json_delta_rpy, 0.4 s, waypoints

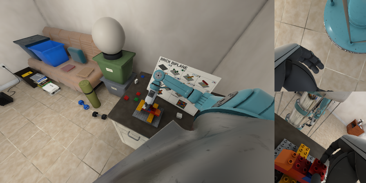R 318 -305 992, -1 0 -100, -32 95 0, 16, tips 17 25 107, 18 67 108, 6 44 63. L -75 280 593, -69 6 -72, -73 -3 69, 52, tips 15 -13 124, 21 -80 125, 4 -80 125. Base. Head -34 49. Camera 89 -44 1533, 54 -37 -75, -57 -82 0

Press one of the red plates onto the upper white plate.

{"right": {"position": {"x": 31.5, "y": 15.1, "z": -17.0}, "rotation": {"roll": -0.1, "pitch": 0.0, "yaw": 9.3}, "grip": 0.01, "thumb": {"thumb_x": 0.0, "thumb_y": 8.9, "thumb_z": -3.7}, "index": {"index_x": 1.8, "index_y": -10.0, "index_z": -4.6}, "middle": {"middle_x": 0.0, "middle_y": 0.0, "middle_z": -0.1}}, "left": {"position": {"x": 0.2, "y": 0.3, "z": -0.2}, "rotation": {"roll": -0.1, "pitch": -0.3, "yaw": 0.3}, "thumb": {"thumb_x": -0.7, "thumb_y": 0.1, "thumb_z": -0.3}, "index": {"index_x": 0.0, "index_y": -0.2, "index_z": 0.0}, "middle": {"middle_x": 0.0, "middle_y": -0.2, "middle_z": 0.0}}, "base": {"forward": 0.2, "left": 0.1, "turn_left": 0.0}, "head": {"pan": 0.5, "tilt": 0.0}}
